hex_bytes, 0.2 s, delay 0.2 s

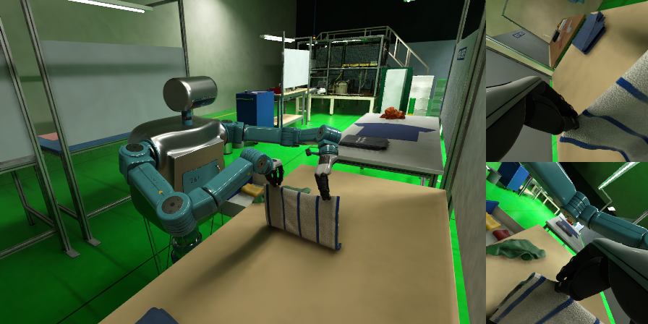R 114 416 915, 22 93 29, 56 -36 74, 0, tips 16 36 125, 22 51 126, 4 49 126. L 269 416 792, 16 95 -25, 49 15 86, 0, tips 16 -38 126, 22 -51 126, 6 -51 126. Base. Camera 1435, -1 34 94, 100 3 0

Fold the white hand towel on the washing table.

7FC6CF893848803803FFF80080080080080080080080080086273C90281B8177FFFFF800800800800800800800800800800800800
